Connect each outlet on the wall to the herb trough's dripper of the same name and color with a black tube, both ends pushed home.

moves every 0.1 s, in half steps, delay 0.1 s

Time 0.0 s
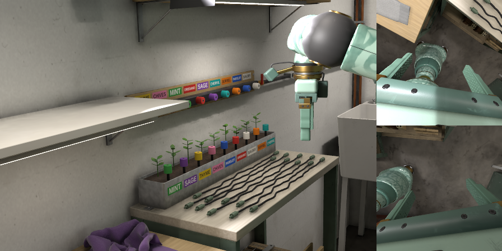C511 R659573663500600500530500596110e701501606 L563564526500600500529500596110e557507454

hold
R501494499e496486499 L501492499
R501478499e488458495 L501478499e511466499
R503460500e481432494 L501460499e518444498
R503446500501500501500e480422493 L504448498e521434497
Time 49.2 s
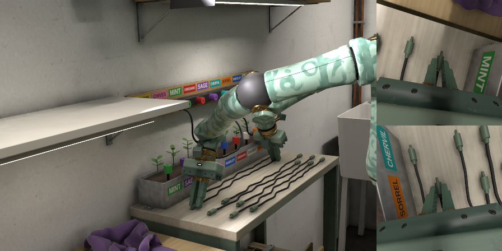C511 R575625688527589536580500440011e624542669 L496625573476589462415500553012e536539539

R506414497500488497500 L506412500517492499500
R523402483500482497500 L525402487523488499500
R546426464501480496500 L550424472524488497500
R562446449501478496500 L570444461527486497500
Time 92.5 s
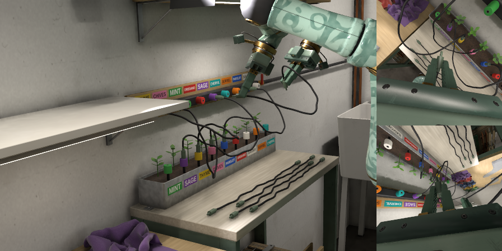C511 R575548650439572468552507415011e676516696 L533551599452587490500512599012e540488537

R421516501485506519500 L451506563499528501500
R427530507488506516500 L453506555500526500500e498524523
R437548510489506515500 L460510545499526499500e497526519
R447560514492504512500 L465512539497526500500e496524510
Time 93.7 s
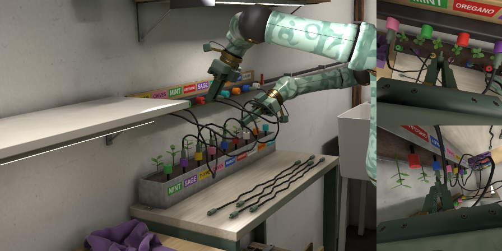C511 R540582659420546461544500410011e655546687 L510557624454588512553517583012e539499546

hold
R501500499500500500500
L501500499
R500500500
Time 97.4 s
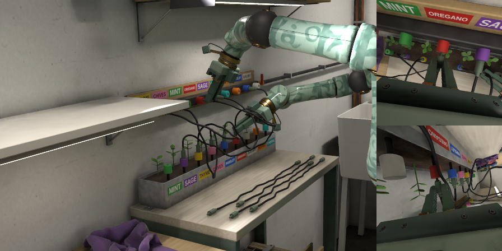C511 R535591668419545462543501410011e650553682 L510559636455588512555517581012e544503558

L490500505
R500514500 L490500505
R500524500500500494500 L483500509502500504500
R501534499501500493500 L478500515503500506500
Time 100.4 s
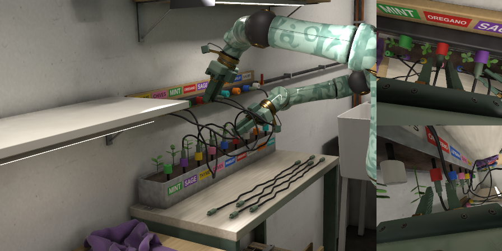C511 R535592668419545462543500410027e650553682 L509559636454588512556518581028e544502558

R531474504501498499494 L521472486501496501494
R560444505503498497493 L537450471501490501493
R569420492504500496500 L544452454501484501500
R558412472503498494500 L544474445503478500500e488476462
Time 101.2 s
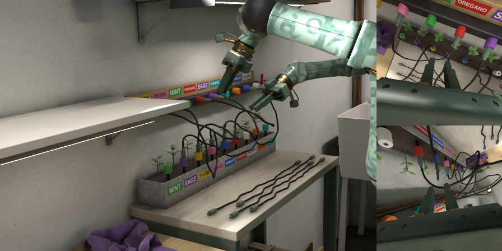C511 R551568662422551463544502410020e665536693 L520550622451587506538515591021e541493548

R556426459508496488500 L534500423503470500500
R560438463509496487500 L531502418503470500500
R568458470512494484500 L529506411501470499500
R577476475517492481500 L528508404500470500500
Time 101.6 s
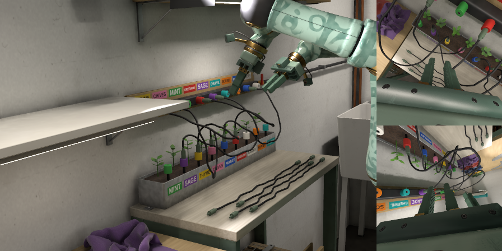C511 R560554654427558464546504411020e671524695 L527550609451587500522513597021e539490538

R585502483519492476500 L526512397501472501500
R592524491521492473500 L523518391503470500500
R586544497523490472500 L519530396503470500500
R579558502524490470500 L513546402503470500500e487530440
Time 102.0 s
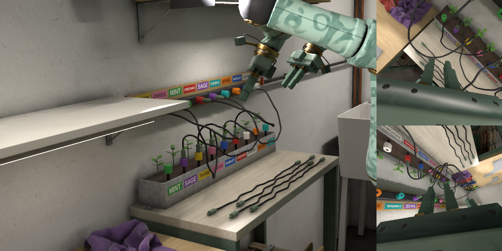C511 R579552650439573470552508415020e679518696 L533553587451587491499510599021e537489525

R570570506524490470500 L510560412503470500500e484542443
R563580508524490470500 L506574419503470500500e485552451
R556586510524490470500 L502582426501472501500
R549590512524492470500 L498588434503472500500
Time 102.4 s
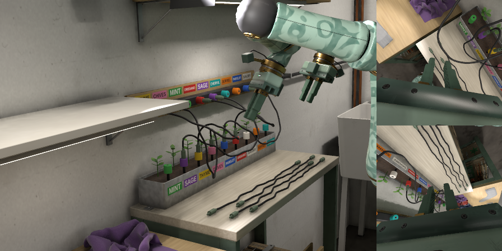C511 R594566651457588480560511420020e682517696 L535565568454587483478507597021e534497513

R543594515524492470500 L495594439503472500500
R538594515524492470500e459508501 L493596445503472500500
R529590518523492472500 L488592457503472500500
R521586522525490472500 L482590463503470500500
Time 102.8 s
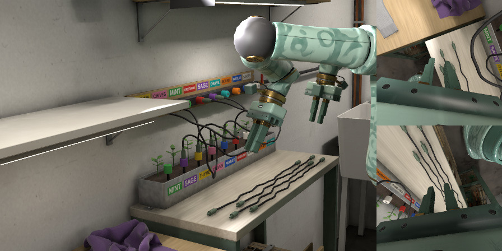C511 R603586653477597493566510426020e676519696 L534584555458587476459506591021e532509506

R511578526525490472500 L475582474504472501500
R500570530525492472500 L468574487504472501500
R489562533524492470500 L459564501504472501500
R475550537523492472500 L451554515504472501500
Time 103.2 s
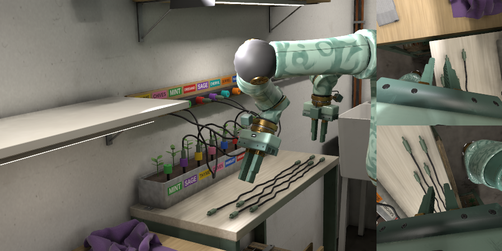C511 R605603659498600510573508432020e662522694 L529602549463588469441504581021e532520505

R462540542524492473500 L442544531506474500500
R454534545524490473500 L437538543506474500500
R447530547524490473500 L432534549504474501500
R449526545523492475500 L436532547504474501500
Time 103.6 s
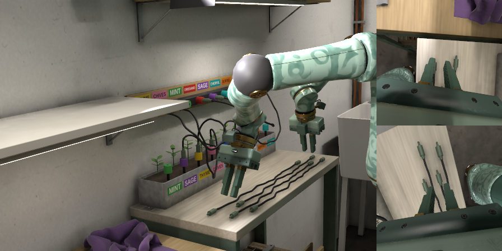C511 R598612667517595526578503438020e643524687 L517612555470589465426501568021e532527511

R467516527513496485500 L459518530503484500500
R489504509507498495500
L501496501501500501500
hold
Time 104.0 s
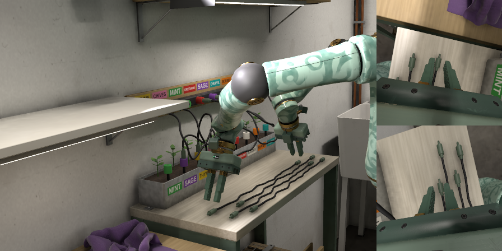C511 R591617673527589537581500441020e631526679 L508616561474589462418501558021e532532520

hold
R499502499
R497516500 L501506501500502500500
R497528500499502501500 L501512501
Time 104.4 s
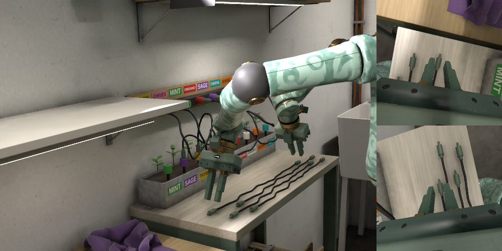C511 R591616673527589537581500441020e631526679 L508616561474589463418500558021e532532519

R497532500 L500516503500502500500
R497528500500502500500 L500516503500502500500
R497518503 L501516501
R497508503 L501516499500502500500
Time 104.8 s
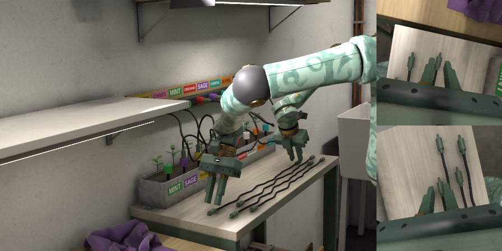C511 R590623673527589536580500440020e629530677 L508619562473589463419500559021e532534520

L500514500
R499500501 L500514500
R499506501 L500516500
R500510500 L501516499
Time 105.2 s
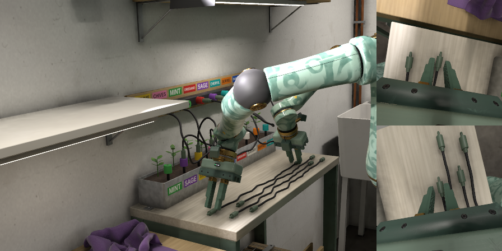C511 R590624674527589537580500440020e629531677 L508623562473589463420500560021e533536521

R501508499 L500510500
hold
L501500501
hold
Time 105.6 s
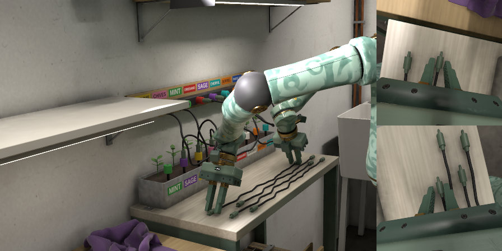C511 R590625674527589537580500440020e629532677 L508625561473589463420500560021e533537522

R501502499500500500479 L501500501500500500479
hold
R500502500
hold
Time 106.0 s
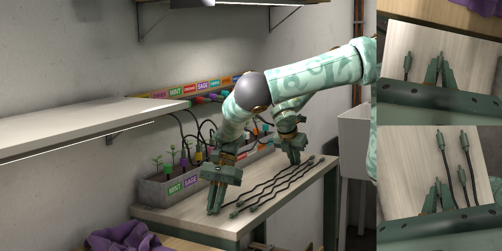C511 R590625674527589537580500440011e629532676 L508625562473589463420500560012e533537522

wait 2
R500456500497494503500 L500454500508494500500
R501414496497486506500 L504412498518490500500
R512398481499482507500 L524398489524486500500
R528418463499482507500 L545420474524484500500
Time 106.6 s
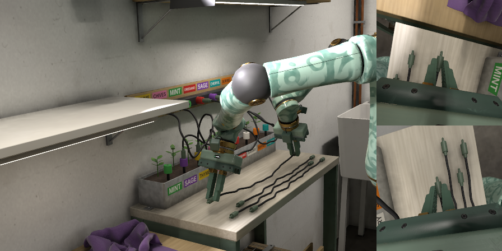C511 R590614673522590537584502445011e631526680 L509614562474592470417495556012e532532516

R540438447499480507500 L565438461527482500500
R548452435498478509500 L576452455531482498500
R540454429498476509500 L576454458531480498500
R527446428499476510500 L568450464531480498500
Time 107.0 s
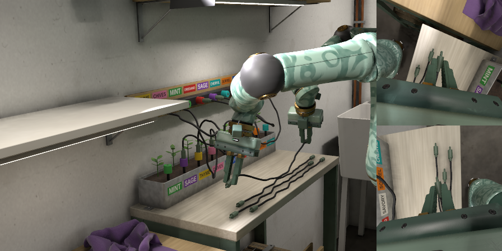C511 R597603664512591539590507457011e637515684 L520603555476596484412486545012e534526496

R509438433499476510500 L551444476534480498500
R492430437498476509500 L536436487534480498500
R479422440498476509500 L522428496534480498500
R467414444496474510500 L513422504533480500500
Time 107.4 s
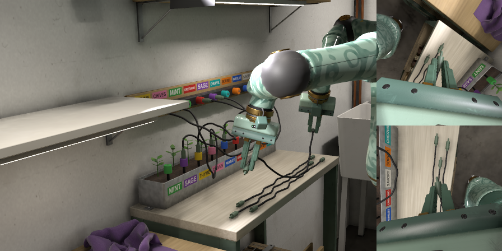C511 R599590650498592539595513473011e636506682 L531591550478597504407477528012e542523477

R459410447498476511500 L503420508533480500500
R452410451499476510500 L497420516533482500500
R442416453499476510500 L490420520534482498500
R435422455498474511500 L484424523534480498500
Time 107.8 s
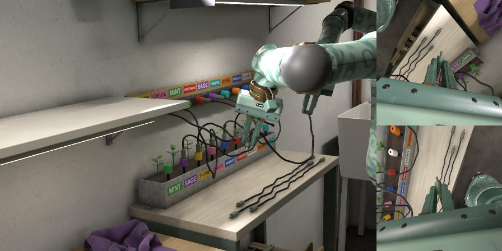C511 R590570637483592536597521492011e634495677 L532573553476593526404473506012e550520467

R428432457498474511500 L479428527533480500500
R422442462498476511500e480488477 L473436530533482500500
R413452465498476511500e476496476 L466440534535482500500
R406464469498474511500 L461446537535480500500
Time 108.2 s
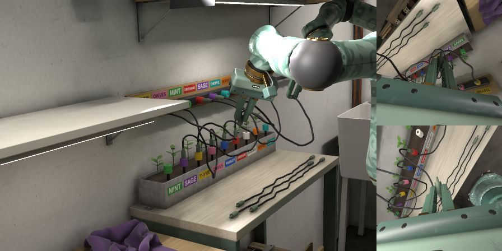C511 R574556629470590530595528509011e630488671 L527558558471585544404475486012e553518464

R398474473498474511500 L457452542533480500500
R394486477498476511500 L451460545533482500500
R390496482499476513500 L447470547533482500500
R390502484499474513500 L446478545531482501500
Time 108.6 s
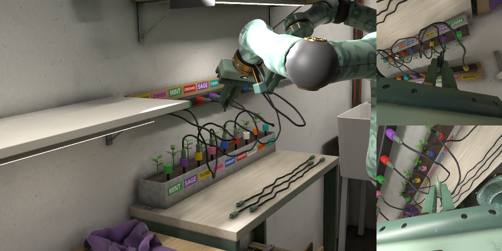C511 R556552624460589524591534523011e624490665 L519550566466575556407480470012e552518465

R396506487499474513500 L447490544528482501500
R407508489496474513500 L450502544527484500500
R419510491496476513500 L453518541524486500500
R426514495498476511500 L454532536521488500500
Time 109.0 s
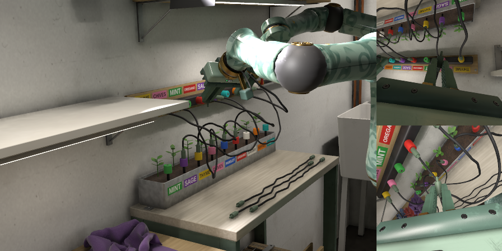C511 R532553620449585513581543540011e616496660 L506548576457561567412489454012e548520469

R436518499499476513500 L458546532517490502500e483516525
R445520499499474513500 L459560530516492501500
R456522504498474511500 L460570529513492501500
R462524506498474511500 L462584527510494501500
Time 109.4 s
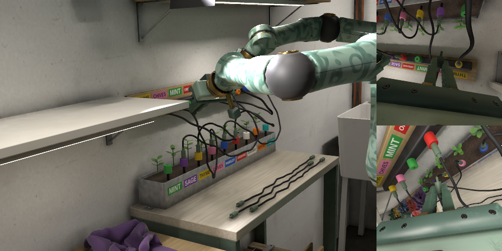C511 R519556620441580502569549553011e613504658 L497558583453552571415495447012e544524475

R466526507498474511500 L463590526509494502500
R469524507498476511500 L464594524508494500500
R471524506498476511500 L464592524508494500500
R472522504499476510500 L467588522507494501500e503574538
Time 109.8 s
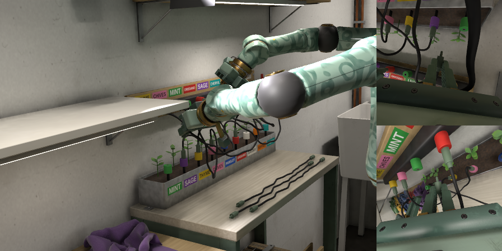C511 R512561621435575490554555563011e612513660 L489576589450548572418499443012e541533482

R482514502499486507500 L481556512e507556525
L494524503
hold
L503500500500500500500
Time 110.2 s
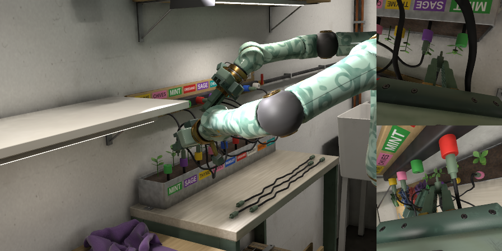C511 R509564622433573484546558567011e612518659 L485586591448546572419500442012e542544487

hold
hold
L501500499
L501500499
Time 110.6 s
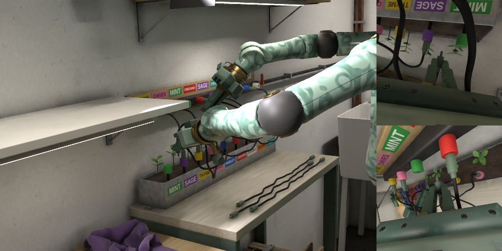C511 R509564622433573484546558567011e612518659 L485586591448546572419500442012e542544487

L500500500
hold
hold
hold
R488486486500498500500 L482502487
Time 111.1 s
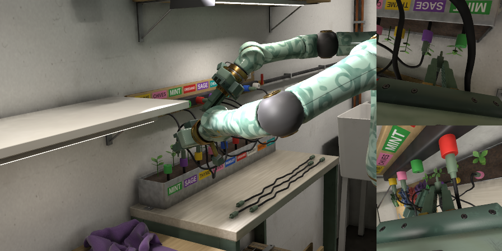C511 R509564622433573484546558567011e612518659 L485586591448546572419500442012e542544487

R476476476 L465506476e500498497
R470472473 L460506472
R473478479 L468508476
R480484493 L482510487
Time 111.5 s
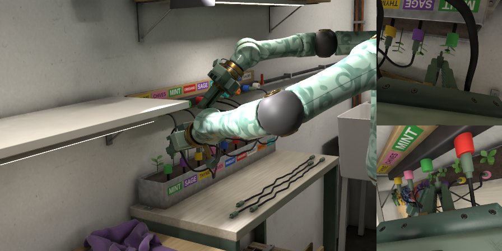C511 R506561619434573483546558568011e609517654 L481587588448546572419500442012e542543487

R486494504 L494512497
R493498505 L500510500
R497500503
hold
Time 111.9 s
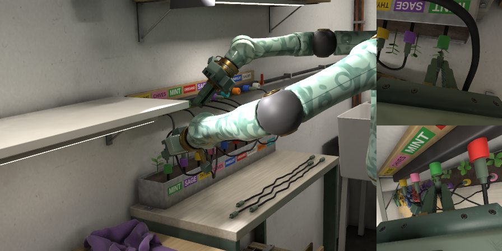C511 R501559617434573483546558568011e607516650 L477590586448546572419500442012e542543487

L503498500
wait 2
L501500501
R497500503 L503502500
R495500506 L503506500
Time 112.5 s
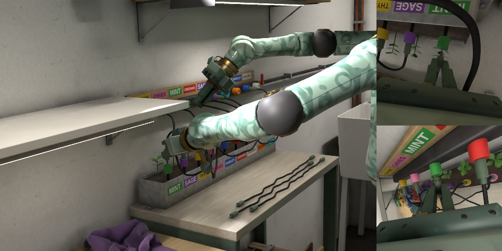C511 R501559618433573483546558568011e607516650 L477590586448546572419500442012e542543487

R492500506 L503512500
R489498506 L500514500
R486500509 L500514500e504518504
L501514501
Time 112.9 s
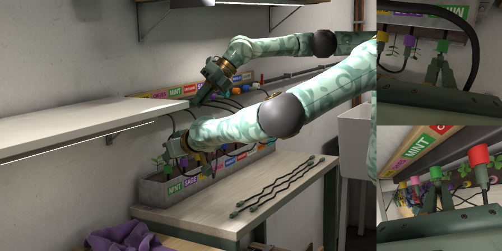C511 R500559619434573483546558568011e606517648 L478591586448545572419499442012e542545487

R490500508
hold
hold
R482498511503502503500 L499522501497500494500
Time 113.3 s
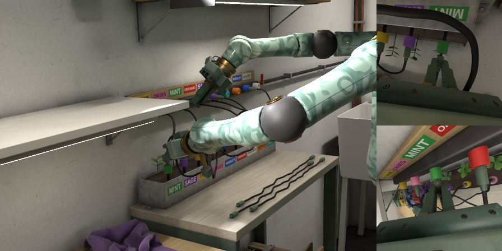C511 R500559619434573482546558567011e606517647 L478592586447544572419499442012e543547487

R475498515504504504500 L499534501495500493500
R471498517 L499540501495500493500
R470498519503504508500 L499544501494500492500
R468498520 L499546501
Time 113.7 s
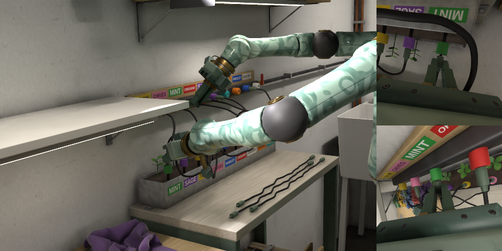C511 R499559619435574484548557567011e605518644 L478592586447544573419499442012e543547488

R467498522 L497548503492500490500
L497542503492500490500
hold
hold
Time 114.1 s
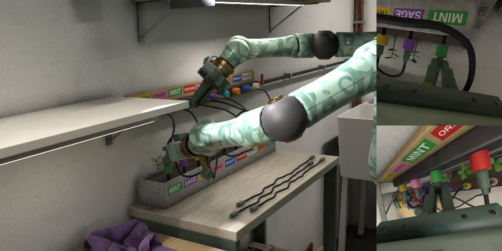C511 R498559620434574484547557567011e604518643 L478594586448545572419500442012e542547489

R474498517503502508500 L499534501495500493500
L499530501
L499528501
R478496515 L499524501
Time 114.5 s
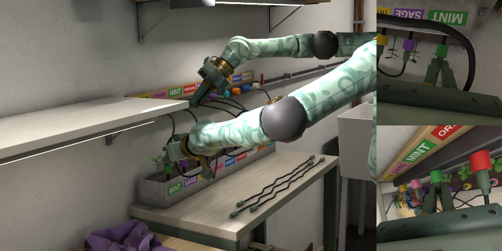C511 R498559620434573484547557567011e604518643 L478594586448545572419500442012e542547489

R490496508502500504500 L500512500497500497500
R506496500500498500500 L501498501500500500500
R508496497 L501494501501500501500
R508496497
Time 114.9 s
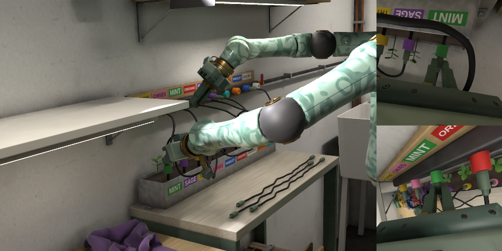C511 R498559620434573483547557568011e605517646 L478594586448546572419500442012e543547488

L500494500
hold
R506496497
R499496501500500503500 L500498500
R490496508502502504500 L500500500500500500500
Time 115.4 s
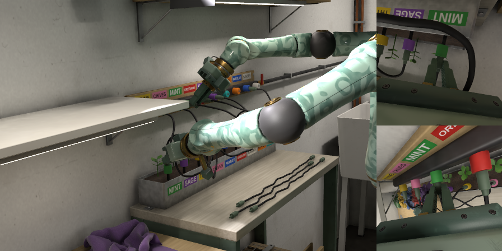C511 R498559620434573484546557568011e605517647 L478594586448546572419500442012e543547487

R485496511503504506500
R481496512505506507500 L501500501
R479496514503510508500
R478496515502510507500
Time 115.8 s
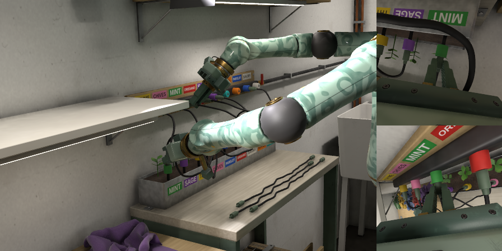C511 R498559620433573485547557567012e605517645 L478594586448546572419500441012e543548488

R477494517499506501500
R477492517496500496500
R478494518497494500500
R480494519503490508500
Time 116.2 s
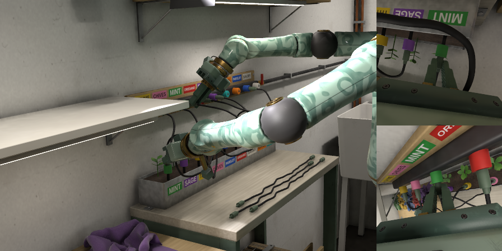C511 R498559620436575484550556565012e604517642 L478594586448546572419500441012e543548488

R478496521509494517500
R478498518512500519500
R478498518512506519500
R477498517509512517500
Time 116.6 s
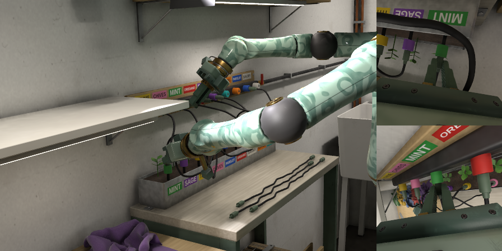C511 R498560620435574482545557569012e604518643 L478594586448546572419500441012e543548488

R477496517503508508500
R481494515497502500500
R495494506496498499500
R507494498499498501500
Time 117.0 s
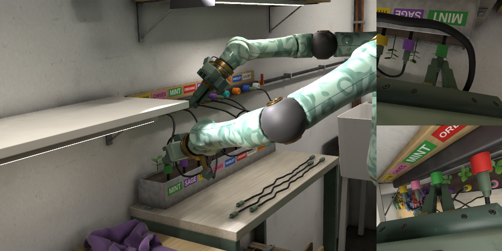C511 R497560620434573485547557567012e604518644 L478594586448546572419500441012e543548488

R511494497
R510494495500498500500
hold
hold
